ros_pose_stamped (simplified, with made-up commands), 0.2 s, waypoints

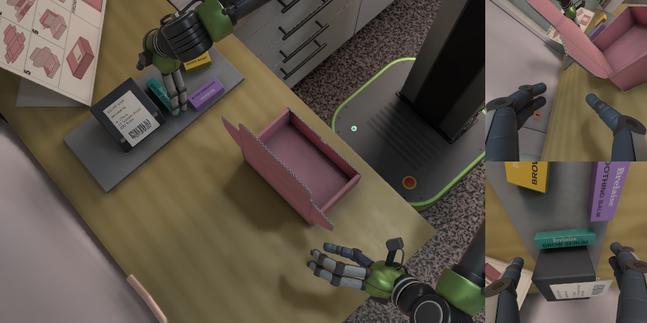R 651 -353 963, 34 0 -94, 1 100 0, 126, tips 0 -75 146, 12 73 147, -12 73 147. L 639 167 1022, 40 -89 -21, -55 -5 -83, 59, tips 0 39 146, 12 -37 147, -12 -38 147. Base. Camera 773 222 1996, -13 -29 -95, -76 65 -9
right_pose: {position: {x: 0.6514, y: -0.3530, z: 0.9632}, orientation: {x: 0.003, y: 0.985, z: -0.001, w: 0.175}}
right_gripper: {position: 0.1261}
right_thumb: {thumb_x: 0.0000, thumb_y: -0.0747, thumb_z: 0.1455}
right_index: {index_x: 0.0115, index_y: 0.0733, index_z: 0.1465}
right_middle: {middle_x: -0.0115, middle_y: 0.0730, middle_z: 0.1467}
left_pose: {position: {x: 0.6388, y: 0.1670, z: 1.0221}, orientation: {x: 0.362, y: -0.688, z: 0.628, w: 0.043}}
left_gripper: {position: 0.0595}
left_thumb: {thumb_x: 0.0000, thumb_y: 0.0389, thumb_z: 0.1459}
left_index: {index_x: 0.0115, index_y: -0.0374, index_z: 0.1466}
left_middle: {middle_x: -0.0115, middle_y: -0.0379, middle_z: 0.1468}
base: {forward: 0.0000, left: 0.0000, turn_left: 0.000}

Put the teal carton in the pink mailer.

right_pose: {position: {x: 0.6511, y: -0.3525, z: 0.9434}, orientation: {x: 0.003, y: 0.985, z: -0.001, w: 0.175}}
right_gripper: {position: 0.1209}
right_thumb: {thumb_x: 0.0000, thumb_y: -0.0697, thumb_z: 0.1455}
right_index: {index_x: 0.0115, index_y: 0.0683, index_z: 0.1465}
right_middle: {middle_x: -0.0115, middle_y: 0.0680, middle_z: 0.1467}
left_pose: {position: {x: 0.6393, y: 0.1667, z: 1.0220}, orientation: {x: 0.362, y: -0.688, z: 0.628, w: 0.043}}
left_gripper: {position: 0.0590}
left_index: {index_x: 0.0115, index_y: -0.0379, index_z: 0.1465}
left_middle: {middle_x: -0.0115, middle_y: -0.0383, middle_z: 0.1467}
base: {forward: 0.0002, left: -0.0001, turn_left: 0.000}
